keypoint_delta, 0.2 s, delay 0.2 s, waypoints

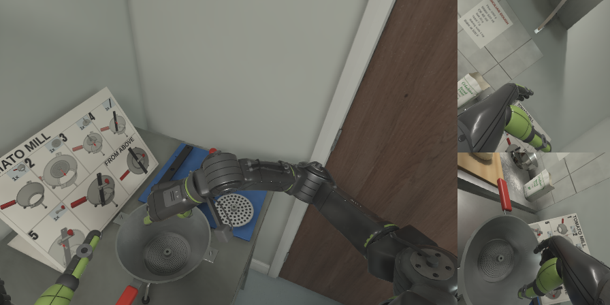R -104 573 379, -13 93 34, -95 -2 -30, 54, tips 15 -3 125, 15 90 126, 6 43 74, -9 40 66, -21 39 60. L -198 314 169, -13 -12 98, 98 10 15, 96, tips 15 12 123, 21 -106 124, 4 -106 125, -13 -107 122, -28 -104 102. Camera 727, 5 68 73, 100 -7 0

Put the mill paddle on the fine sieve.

R526481597460501491512503486t500517500i500482500m500500499r500500500l500500500 L501500501499500500499500500
